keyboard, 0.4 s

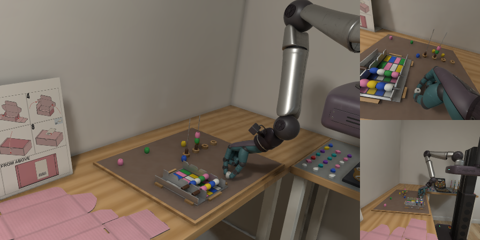R 209 560 1046, -31 93 -22, -58 0 81, 5, tips 15 31 124, 16 58 125, 6 44 70, -10 40 62, -21 40 56. Base. Camera 593, 3 35 94, 100 -9 0

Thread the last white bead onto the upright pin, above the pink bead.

> a18 r67 w36 x5 index -1 0 1 middle 0 0 -2 ring 0 0 -2 little 0 0 -1
